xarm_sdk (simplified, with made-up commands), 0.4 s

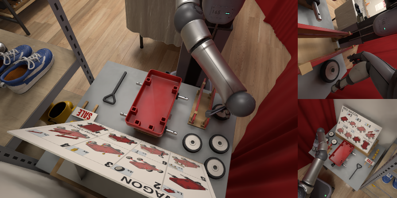R 466 70 66, -4 28 -96, -99 -14 0, 81, tips 13 -10 103, 18 89 104, 3 90 105, -11 90 102. Base. Camera 846 -149 653, -50 -11 -86, -21 98 0
arm.set_servo_cartesian([465.5, 70.4, 65.8, 179.8, 16.5, -82.3])
arm.set_gripper_position(850)
arm.move_thumb(12.5, -10.4, 103.3)
arm.move_index(17.8, 89.0, 104.3)
arm.move_middle(3.3, 89.6, 105.3)
arm.move_ring(-10.6, 89.9, 102.2)
base.move(0.0, 0.0, 0.0)

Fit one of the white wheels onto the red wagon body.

arm.set_servo_cartesian([467.9, 68.6, 58.1, 180.1, 16.0, -84.2])
